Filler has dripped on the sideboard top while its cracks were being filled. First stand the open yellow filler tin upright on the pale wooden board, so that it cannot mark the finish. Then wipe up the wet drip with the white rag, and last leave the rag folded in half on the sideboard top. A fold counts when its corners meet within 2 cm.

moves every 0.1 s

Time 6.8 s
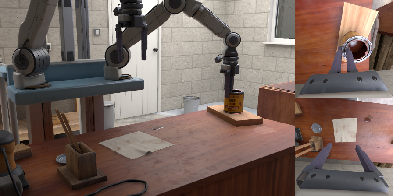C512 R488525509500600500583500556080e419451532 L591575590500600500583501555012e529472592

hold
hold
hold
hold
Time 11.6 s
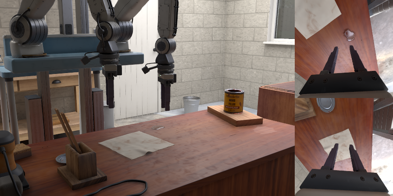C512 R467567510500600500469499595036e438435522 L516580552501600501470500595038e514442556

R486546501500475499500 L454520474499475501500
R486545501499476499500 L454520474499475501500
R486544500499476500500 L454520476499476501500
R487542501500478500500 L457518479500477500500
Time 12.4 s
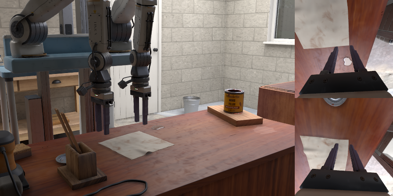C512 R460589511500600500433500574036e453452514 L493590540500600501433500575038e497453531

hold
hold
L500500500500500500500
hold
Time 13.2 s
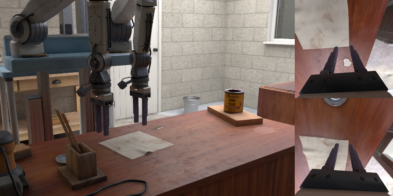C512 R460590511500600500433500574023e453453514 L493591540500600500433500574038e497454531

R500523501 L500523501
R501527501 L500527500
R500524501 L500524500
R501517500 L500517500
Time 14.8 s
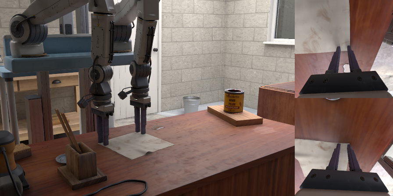C512 R460600511500600500433500574022e458463512 L493600540500600500433500574022e500464526

R500503500500500500497 L500503500500500500497
hold
L500503500500500500497
R500503500500500500497
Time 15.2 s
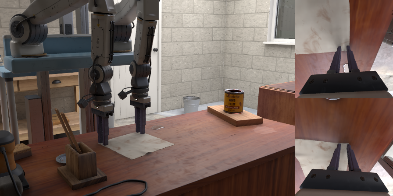C512 R460600511500600500433500574017e458463512 L493600540500600500433500574017e500464526

L500503500500500500497
R500503500500500500497
L500503500500500500497
R500503500500500500497
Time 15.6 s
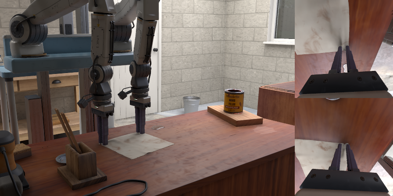C512 R460600511500600500433500574012e458463512 L493600540500600500433500574012e500464526

L500503500500500500497
R500503500500500500497
L500503500500500500497
R500503500500500500497
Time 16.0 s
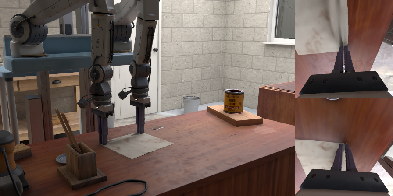C512 R460600511500600500433500574003e458463512 L493600540500600500433500574003e500464526

hold
hold
hold
hold
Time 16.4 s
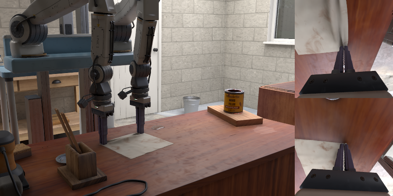C512 R460600511500600500433500574003e458463512 L493600540500600500433500574003e500464525

R500498500 L500498500
R500491500 L500491501
R500476501 L500476501502500501500
R500460502 L501460502503500502500
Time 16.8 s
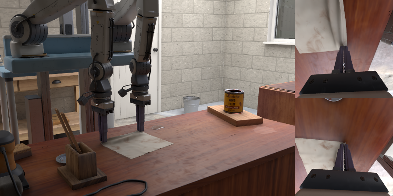C512 R460596511500600500433500574002e457460512 L493596540500600501433499574002e499462527

R501445503 L502445502504500502500
R501437504 L502436504506500503500
R502432505 L502431506507500504500
R502431508 L503430508508501504500
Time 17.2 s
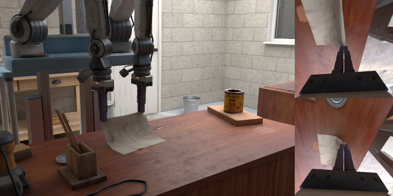C512 R461576512501600500433501574002e446443518 L494576541497600507433493574002e494441540

R505435515501501501500 L506434515507501506500
R508440525502502502500 L511439522507502507500
R512449537505504504500 L517448534506503508500
R517458548507505506500 L522458542505505510500
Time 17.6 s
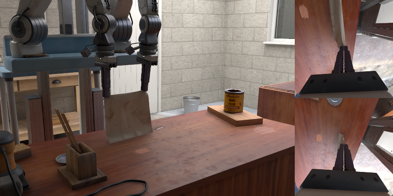C512 R464557520498600502435497576002e432429528 L497556549489599513436483575002e489426560

R520470557511506509500 L525470551502505512500
R522481562514506511500 L527481555500505514500
R523491564516506513500 L528491556498505514500
R522498562517506513500 L527498554498505515500
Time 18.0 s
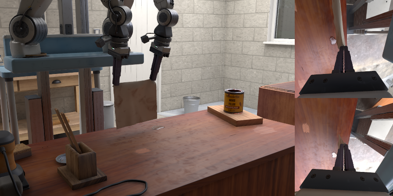C512 R471550539487598516441479578002e433429535 L506550566475596514443474578002e493423574

R520504556516505512500 L524504549497504514500
R517507548514504510500 L521507542496503513500
R513508535511503507500 L516507532497502510500
R509507525508503505500 L511506522497502507500
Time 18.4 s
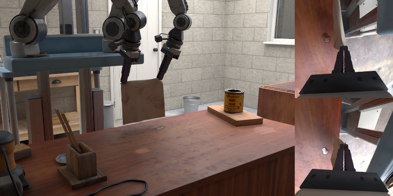C512 R476552554478593531448462577002e443435538 L513552579462592511450470581002e505427581

R505505514 L506504513499501504500
hold
hold
L500500500
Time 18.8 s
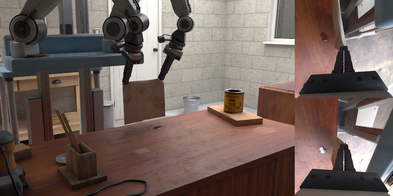C512 R477553557477591534450459576002e445438538 L514553581460591510451469582002e509428582

hold
hold
hold
hold
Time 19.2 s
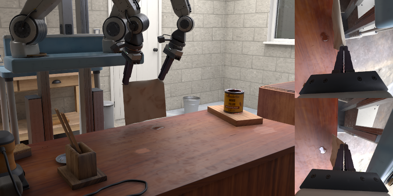C512 R477553557477591534450459576002e445438538 L514553581460591510451469581002e508428582

hold
hold
hold
hold
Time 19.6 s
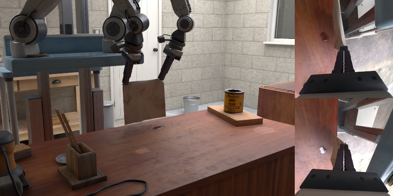C512 R477553557477591534450459576002e445438538 L514553581460591510451469581002e508428582

hold
hold
hold
hold
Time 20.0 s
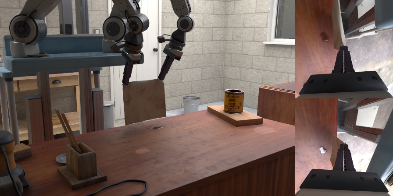C512 R477553557477591534450459576002e445438538 L514553581460591510451469581002e508428582

hold
hold
hold
hold
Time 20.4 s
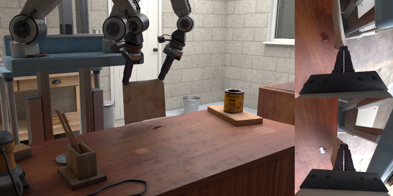C512 R477553557477591534450459576002e445438538 L514553581460591510451469581002e508428582

hold
hold
hold
hold
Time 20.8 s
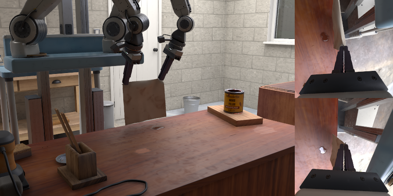C512 R477553557477591534450459576002e445438538 L514553581460591510451469581002e508428582

R500505499 L501505499500500499500
R501511498499500499500 L502511498500500498500
R504521494497500498500 L504521494500500496500
R507529490494500496500 L507529490499500493500
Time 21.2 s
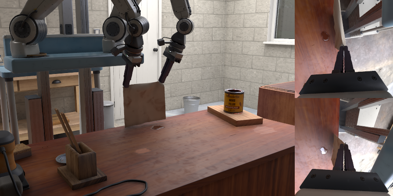C512 R478557556478592533449461577002e447439538 L514557580463592510450470581002e510430581

R510534484491499494500 L510534485499501489500
R513536480489500492500 L513536480498501486500
R515534478488500492500 L515534478497500485500
R515533478487500491500 L516532477496500485500
